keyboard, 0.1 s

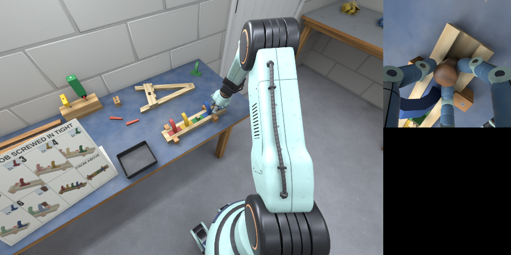R 135 714 642, -17 95 26, 51 31 -80, 31, tips 0 -24 147, 21 12 147, -19 12 147. Base. Camera 760, 0 82 58, 100 0 0

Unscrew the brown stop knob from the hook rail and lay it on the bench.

> x16 thumb 0 4 -2 index -6 -3 -3 middle 6 -3 -3
